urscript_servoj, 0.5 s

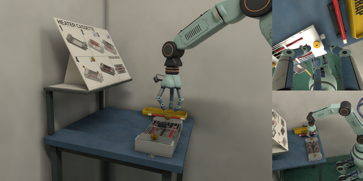R joints 17 17 94 4 58 121, 464 -145 110, 0 0 -100, -76 -65 0, 42, tips 0 -29 147, 25 15 147, -25 14 147. Torso joints 155. Base. Camera 215 718 345, 43 -88 -18, -90 -44 3
servoj([0.3042, 0.3032, 1.6385, 0.0657, 1.0150, 2.1056])
rq_move(179)
set_thumb([0.000, -0.029, 0.147])
set_index([0.025, 0.015, 0.147])
set_middle([-0.025, 0.014, 0.147])
set_torso([0.155])
set_base([0.000, 0.000, 0.0000])

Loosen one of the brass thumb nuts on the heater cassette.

servoj([0.2940, 0.3660, 1.6556, 0.0675, 0.9332, 2.1096])
set_thumb([0.000, -0.030, 0.147])
set_index([0.025, 0.014, 0.146])
set_middle([-0.025, 0.014, 0.146])
